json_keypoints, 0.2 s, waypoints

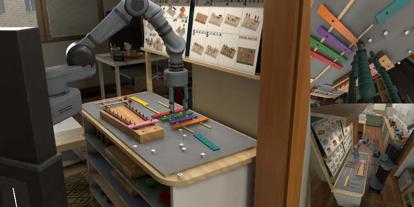R 458 -331 76, -2 1 -100, -57 -82 0, 53. Base. Camera -839 -883 586, 85 43 -31, 44 -90 -4
{"arm": {"points": [459.5, -331.4, 195.6, 478.3, -300.7, 75.6, 437.0, -360.4, 75.7]}, "base": [0.0, 0.0, 0.000]}

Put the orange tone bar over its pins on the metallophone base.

{"arm": {"points": [493.4, -360.1, 184.0, 513.7, -330.3, 63.9, 472.3, -390.0, 64.0]}}
